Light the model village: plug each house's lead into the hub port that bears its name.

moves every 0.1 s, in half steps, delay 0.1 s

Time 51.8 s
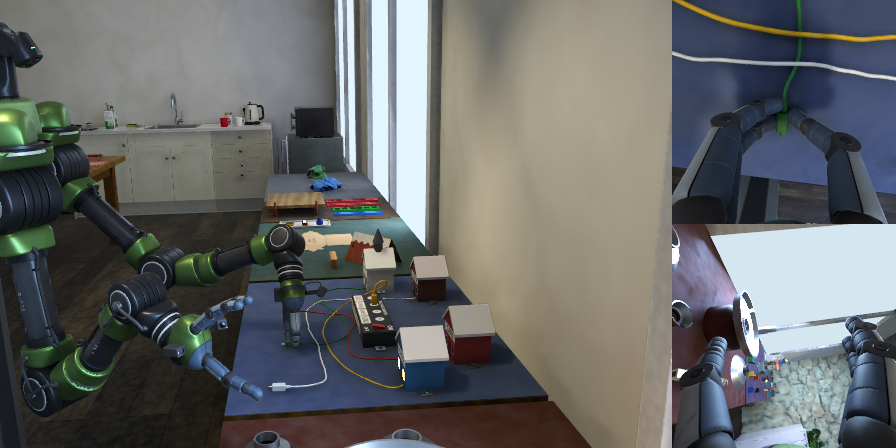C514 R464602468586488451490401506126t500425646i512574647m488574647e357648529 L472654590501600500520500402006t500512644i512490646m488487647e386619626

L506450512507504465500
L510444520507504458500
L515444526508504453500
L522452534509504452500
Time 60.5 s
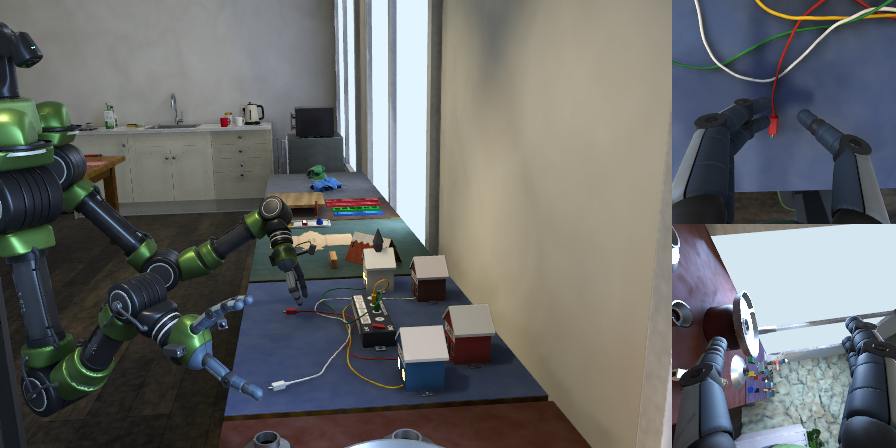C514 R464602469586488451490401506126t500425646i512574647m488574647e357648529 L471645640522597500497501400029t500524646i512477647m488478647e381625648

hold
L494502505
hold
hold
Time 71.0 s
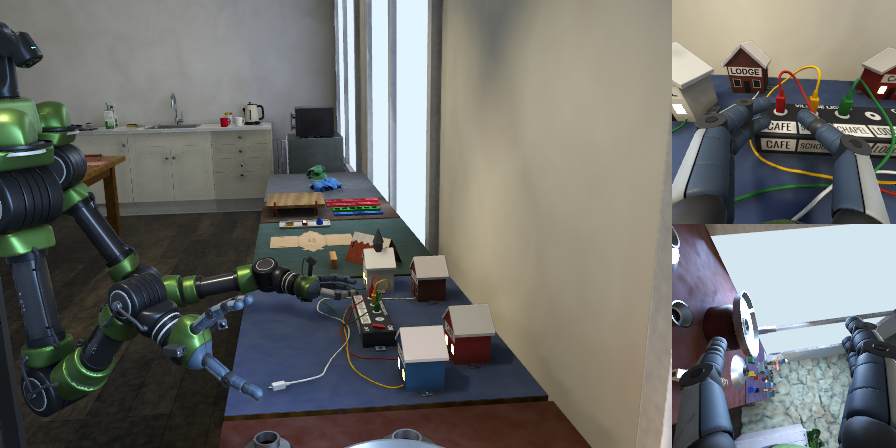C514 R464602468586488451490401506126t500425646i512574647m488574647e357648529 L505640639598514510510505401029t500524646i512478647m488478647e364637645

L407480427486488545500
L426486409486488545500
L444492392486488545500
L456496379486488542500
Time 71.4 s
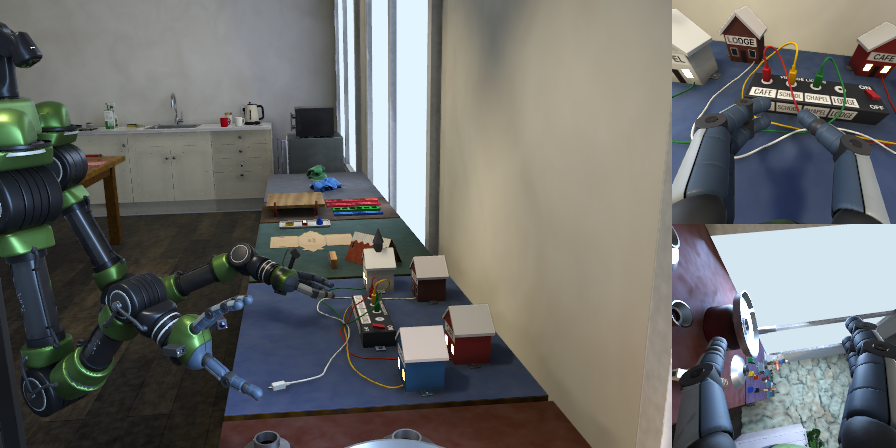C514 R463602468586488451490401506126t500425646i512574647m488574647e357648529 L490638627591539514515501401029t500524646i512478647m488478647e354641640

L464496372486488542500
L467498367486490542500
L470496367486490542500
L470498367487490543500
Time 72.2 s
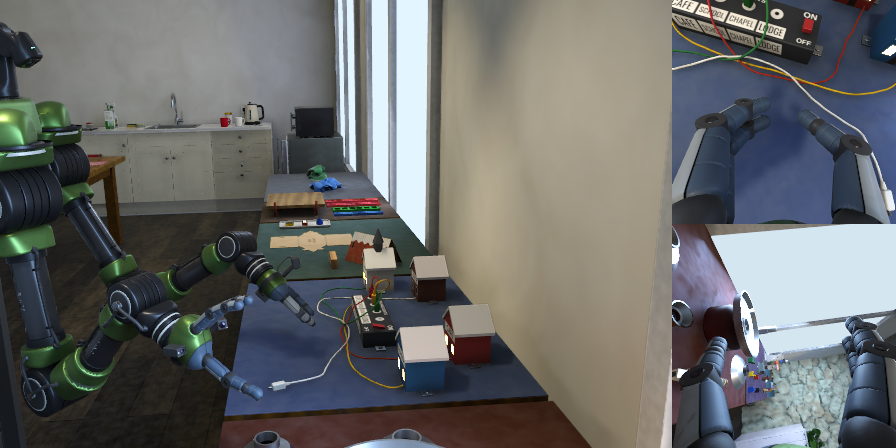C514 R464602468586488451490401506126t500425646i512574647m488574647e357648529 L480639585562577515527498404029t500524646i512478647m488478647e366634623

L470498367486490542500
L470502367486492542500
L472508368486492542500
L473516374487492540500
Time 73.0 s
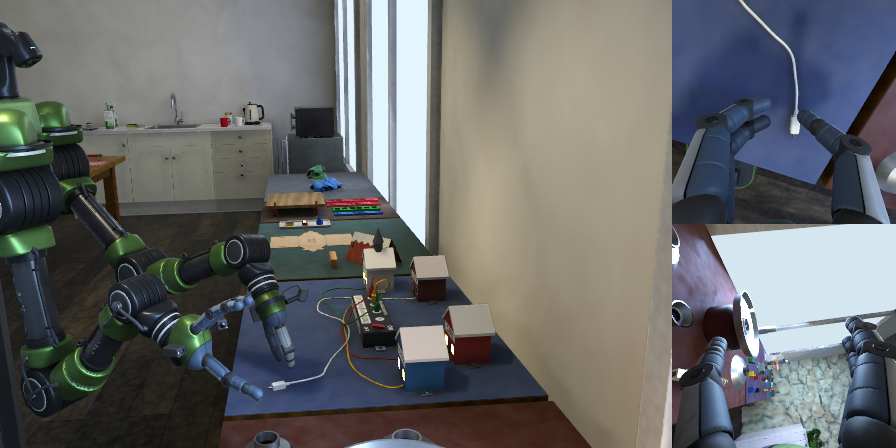C514 R464602468586488451490401506126t500425646i512574647m488574647e357648529 L470645543518598508538500408029t500524646i512478647m488478647e382611600

L493512477
L494504491
hold
hold
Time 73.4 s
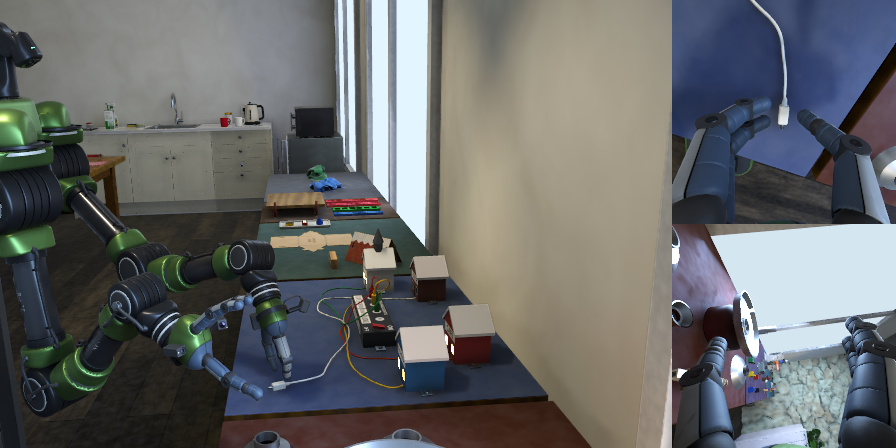C514 R464602468586488451490401506126t500425646i512574647m488574647e357648529 L469646539514599506539500408029t500524646i512478647m488478647e384609599

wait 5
L499506502496500505500
L497516500493500512500
L497530500491500518500
L497538500492502521500t500495500i500505500m500505500
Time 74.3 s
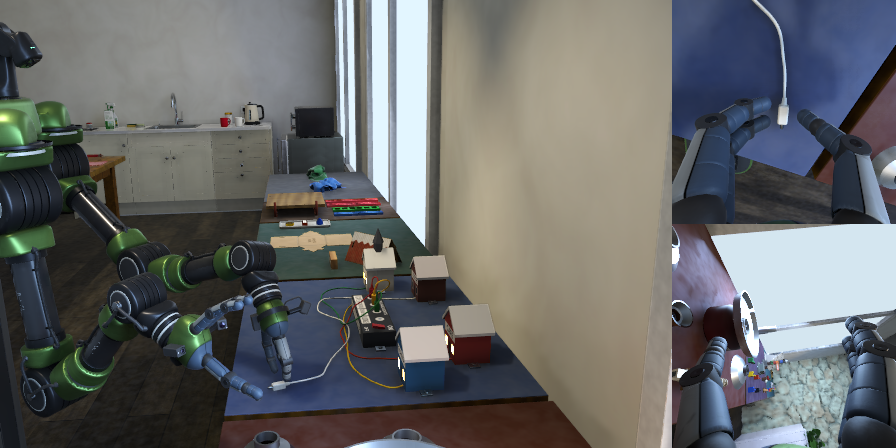C514 R464602468586488451490401506126t500425646i512574647m488574647e357648529 L469647539512599505539500408029t500524646i512478647m488478647e384608599

L499534502492502517500m500506500
L499524502494500511500t500495500i500505500
Lt500494500i500506500m500506500
L497504500t500495500i500506500m500506500
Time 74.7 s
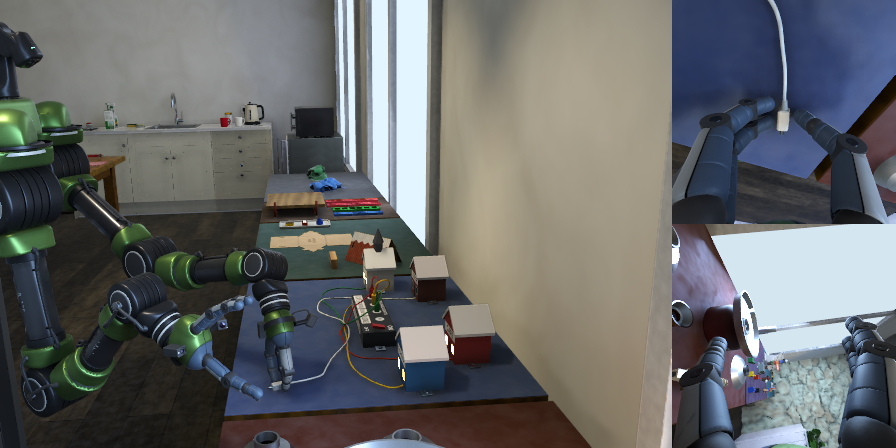C514 R464602468586488451490401506126t500425646i512574647m488574647e357648529 L469653539502600501539500408020t500519646i512482647m488483647e387605600

L497500500499500502500t500495500i500506500m500506500
Lt500494500i500506500m500506500
Lt500499500i500506500m500501500
Li500506499
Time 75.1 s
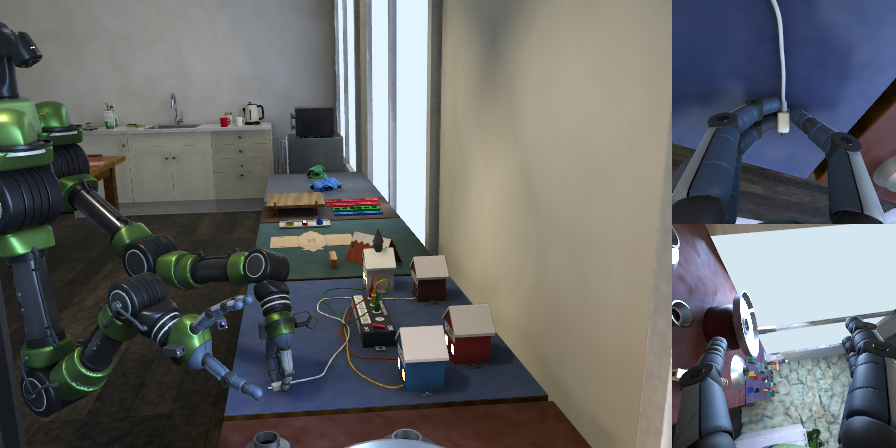C514 R463602468586488451490401506126t500425646i512574647m488574647e357648529 L469654539500600500539500408010t500514646i512488647m488487647e388604600

Lt500493497i500504498m500507497
Lt500484493i500509496m500513495
Lt500476488i500516492m500519492
Lt500476487i500517491m500520491
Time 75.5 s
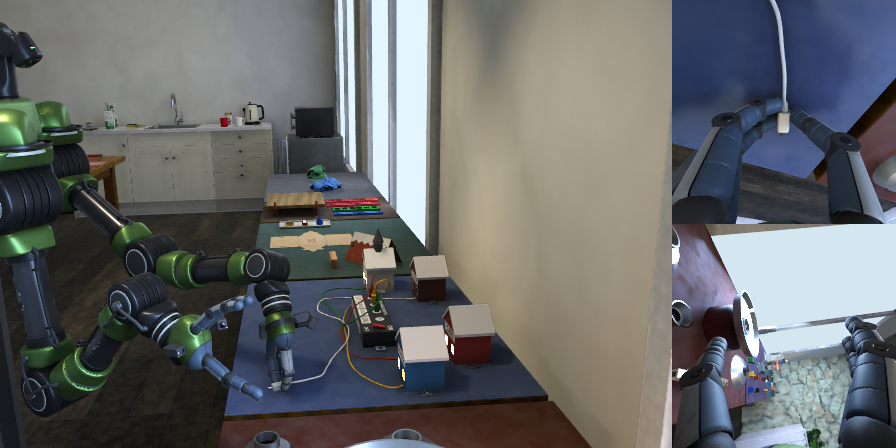C514 R464602468586488451490401506126t500425646i512574647m488574647e357648529 L469654539500600500539500408007t500513646i512490647m488487647e388604600

Lt500477488
hold
hold
L496490505501502496500
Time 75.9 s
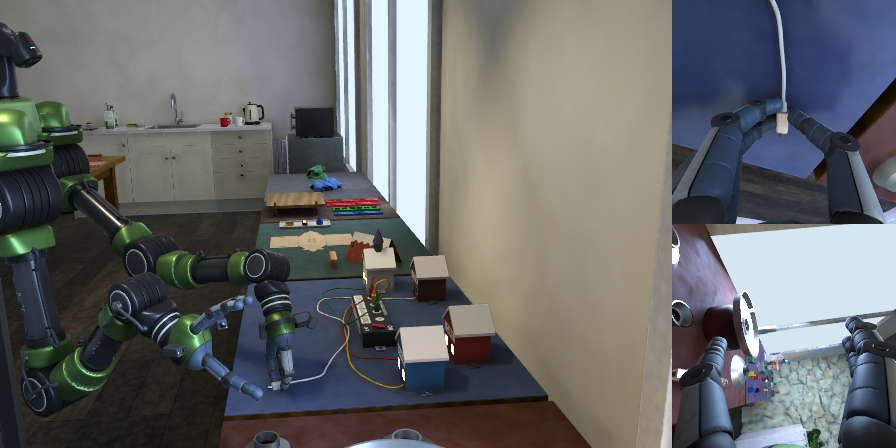C514 R464602468586488451490401506126t500425646i512574647m488574647e357648529 L469654539500600500539500408005t500512645i512491646m488487647e388604600

L498478509503502490500
L501456516506504479500
L505438526509506469500
L509436542509506462500
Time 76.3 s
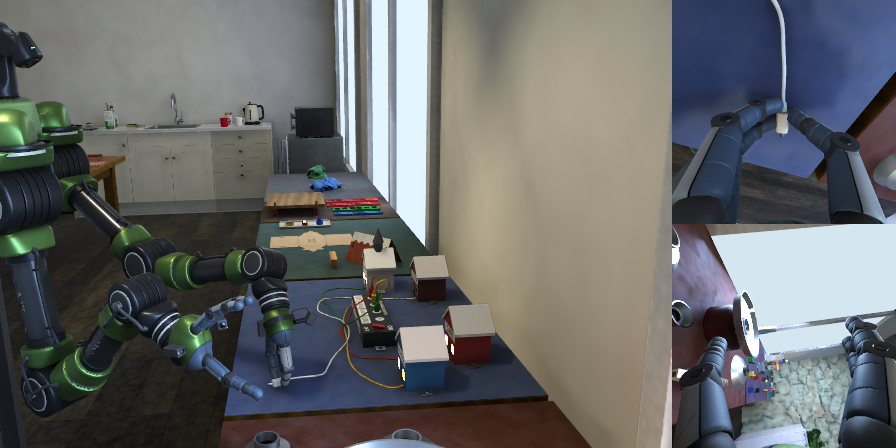C514 R464602468586488451490401506126t500425646i512574647m488574647e357648529 L469651540505600501538499407005t500511645i512491646m488487647e386606600

L517440558510506457500
L522456574511508456500
L528468586514508455500
L530480596514508455500
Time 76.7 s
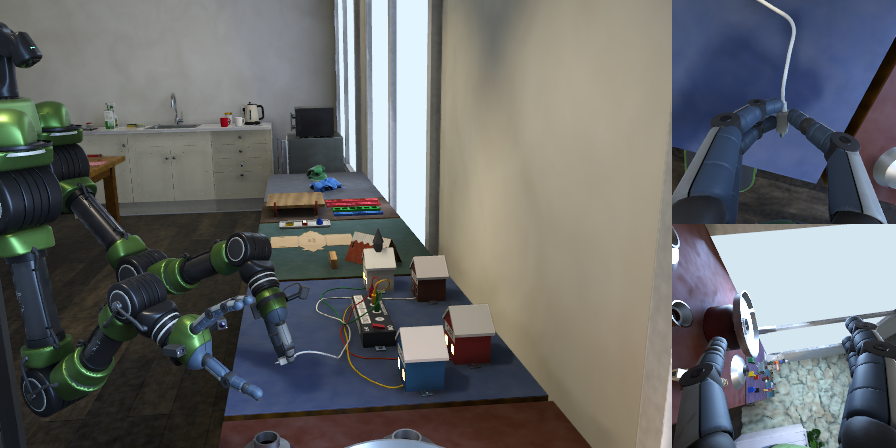C514 R464602468586488451490401506126t500425646i512574647m488574647e357648529 L473642548528596505534496406005t500511645i512491646m488487647e381615604

L532484600515508454500
L533488603512508454500
L534488601512508454500
L533488603512508454500
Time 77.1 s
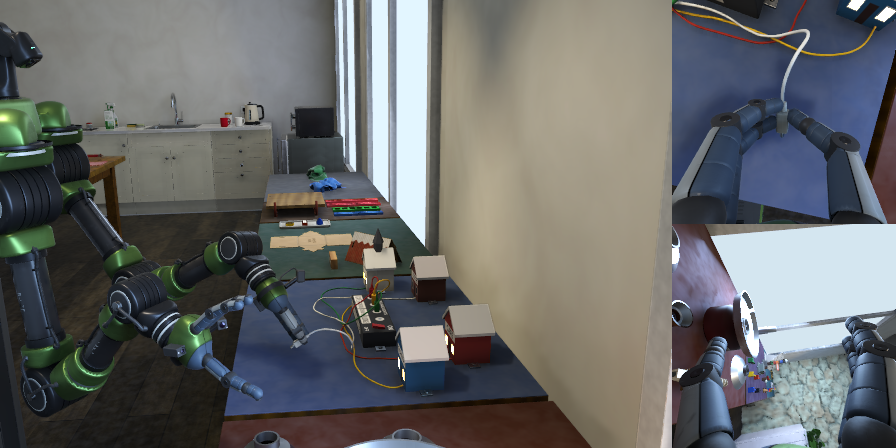C514 R464602468586488451490401506126t500425646i512574647m488574647e357648529 L479639563551585510528495404005t500511645i512491646m488487647e374625612

L534488601512506454500
L534490601512506454500
L537490601512506454500
L539492597513508452500
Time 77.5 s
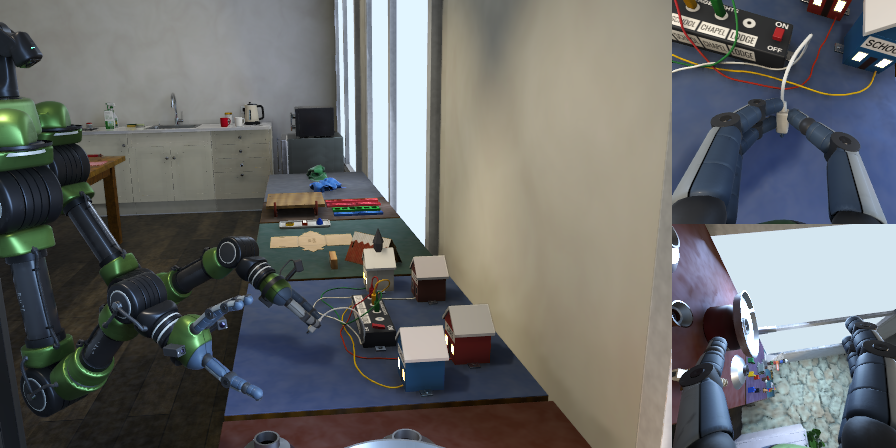C514 R464602468586488451490401506126t500425646i512574647m488574647e357648529 L485637580571569512522495403005t500511645i512491646m488487647e368632621

L544492591513508452500
L552496580512508454500
L561498569512508454500
L569500558512508454500
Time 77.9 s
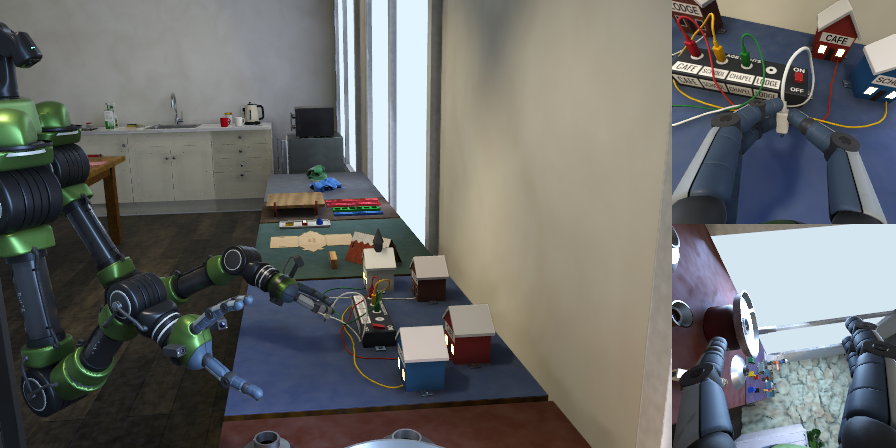C514 R464602468586488451490401506126t500425646i512574647m488574647e357648529 L493635594587548513516496401005t500511645i512491646m488487647e363636628

L577502548513508452500
L585506537512508454500
L588510526512506454500
L586508520511504458500
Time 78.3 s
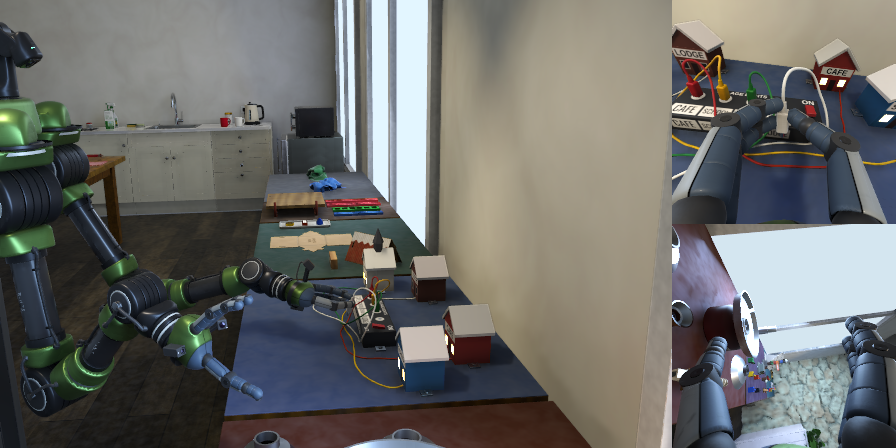C514 R464602468586488451490401506126t500425646i512574647m488574647e357648529 L506635602597523510510499401005t500511645i512491646m488487647e366635631

L576508515509504464500
L558504513508502473500
L536500509506502482500
L518498506
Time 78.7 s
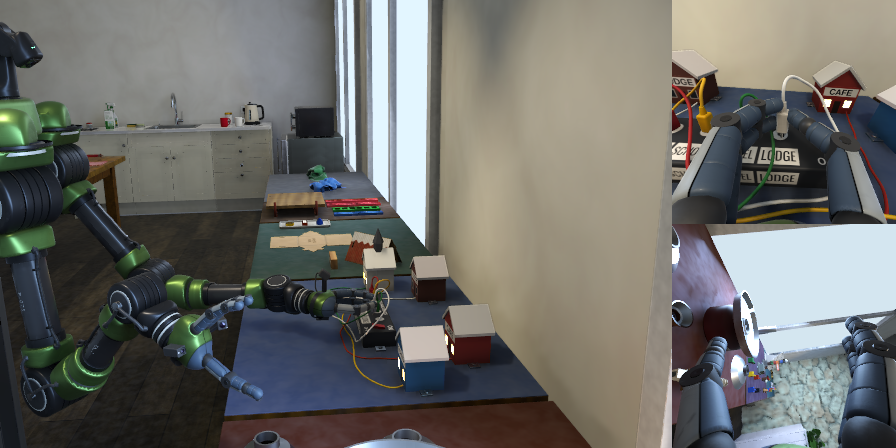C514 R464602468586488451490401506126t500425646i512574647m488574647e357648529 L519637604600503508508503400005t500511645i512491646m488487647e377628631

hold
hold
hold
hold
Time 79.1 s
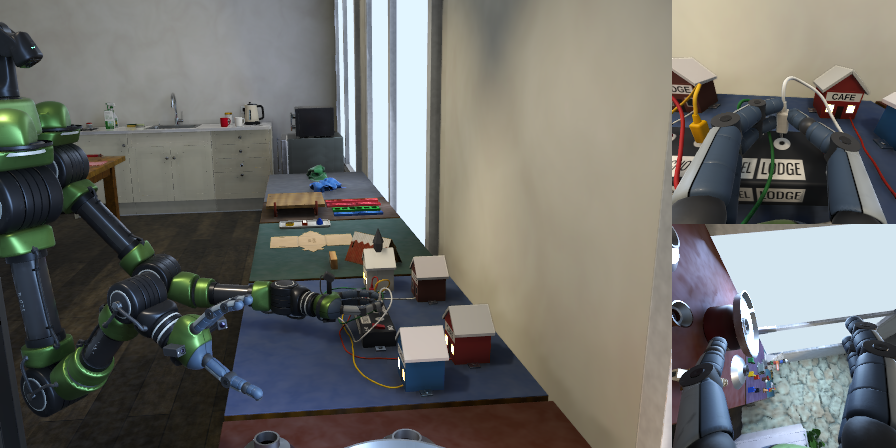C514 R464602468586488451490401506126t500425646i512574647m488574647e357648529 L522637605600498508508504400005t500511645i512491646m488487647e380626631

hold
hold
hold
L497496500
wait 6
L496500502498500499500
L496506502
L496512502
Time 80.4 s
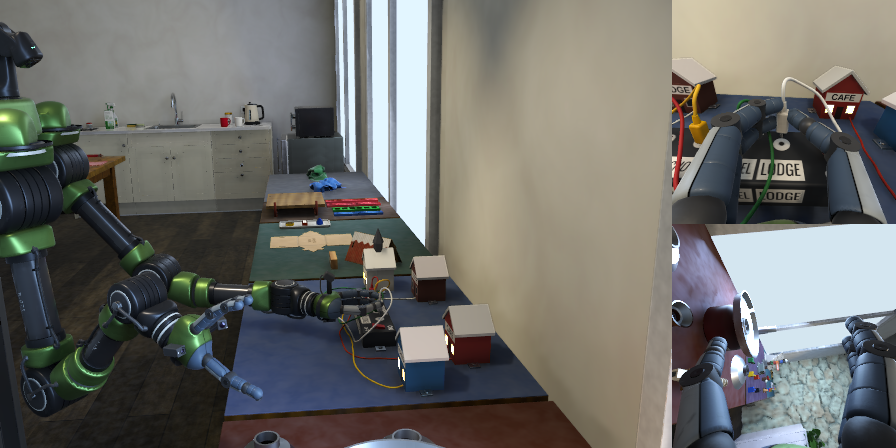C514 R464602468586488451490401506126t500425646i512574647m488574647e357648529 L522637605600498508508504400005t500511645i512491646m488487647e380626631

L499516502498500499500
L499518502
L497520500
L497520500
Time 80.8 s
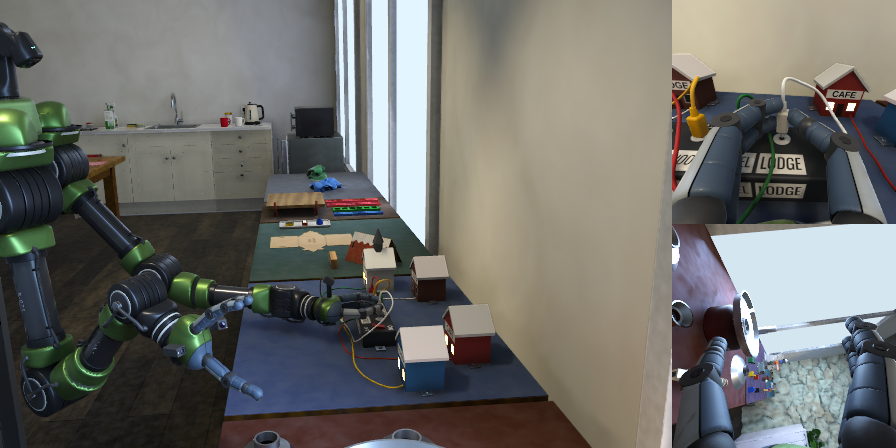C514 R464602468586488451490401506126t500425646i512574647m488574647e357648529 L522639605600498508508503400005t500511645i512491646m488487647e380625631

L497520500
L496522502
L496522502
hold
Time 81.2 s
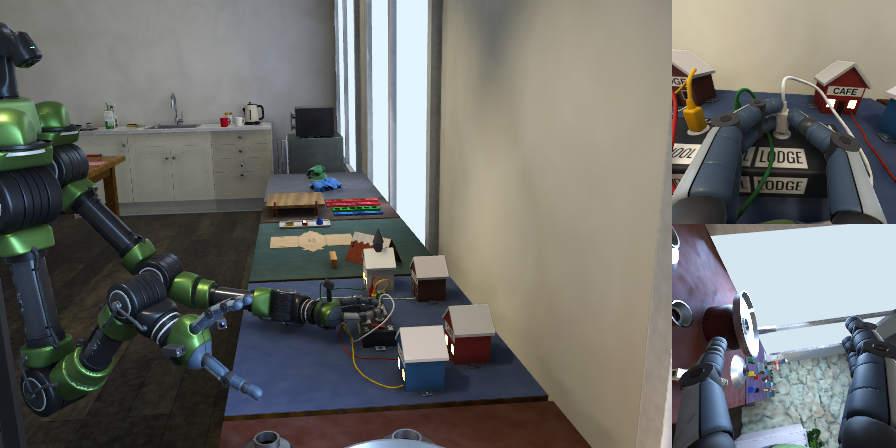C514 R463602468586488451490401506126t500425646i512574647m488574647e357648529 L522642605600497508508503400005t500511645i512491646m488487647e381624631

hold
hold
hold
L497502500
L497492500
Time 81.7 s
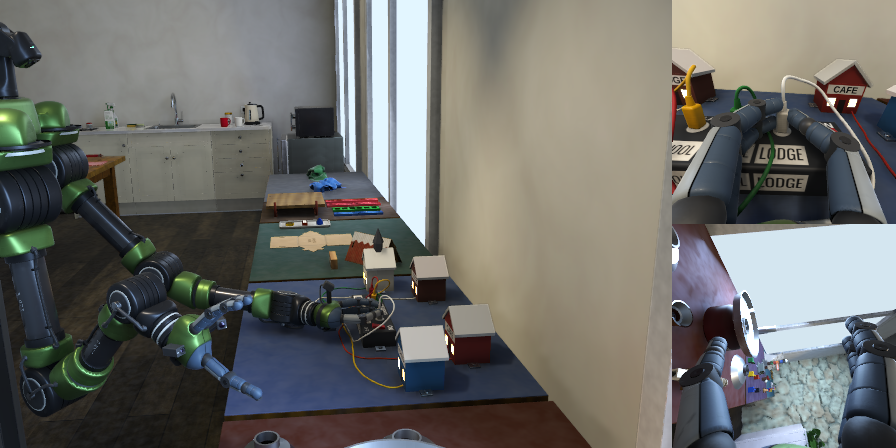C514 R463602468586488451490401506126t500425646i512574647m488574647e357648529 L522642605600497508508503400005t500511645i512491646m488487647e382624631

L497490500
hold
hold
hold
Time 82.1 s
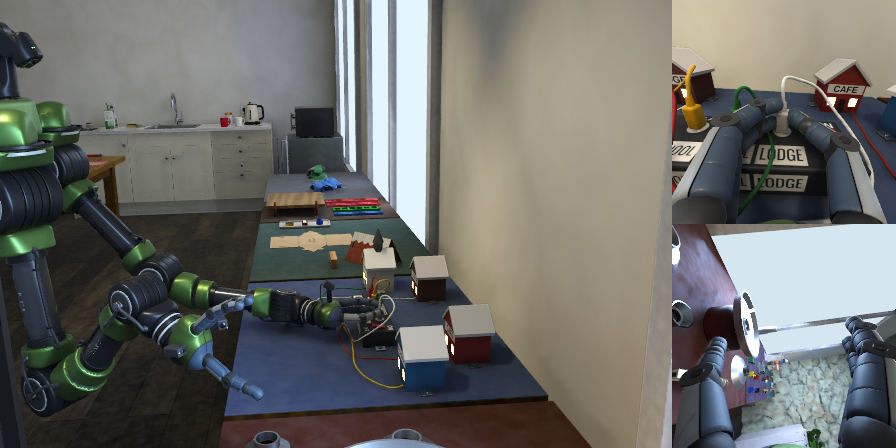C514 R464603468586488451490401506126t500425646i512574647m488574647e357648529 L522642605600498508508503400005t500511645i512491646m488487647e381625631

hold
L499494502t500479489
L496496502t500485493i500511495m500514494
Lt500498498i500500498m500503497
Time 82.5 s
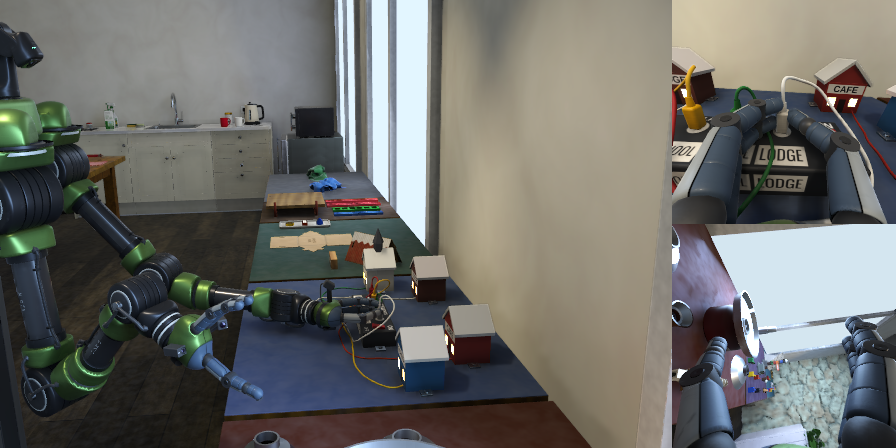C514 R464602468586488451490401506126t500425646i512574647m488574647e357648529 L522642605600498508508503400005t500511644i512491646m488487647e381625631

Lt500507501i500492500m500495499
Lt500509501i500491500m500495499
L497498500t500509501i500491501m500495500
Lt500504501i500496501
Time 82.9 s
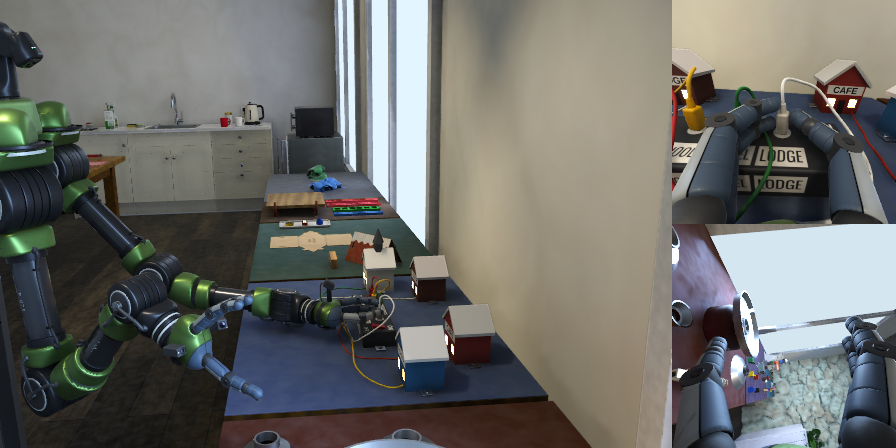C514 R464602468586488451490401506126t500425646i512574647m488574647e357648529 L522641605600498508508503400015t500516645i512485646m488484646e381625631

Lm500497500
Lt500499500
Lm500499500
Lt500503500i500496500m500496501
L493498502m500495501
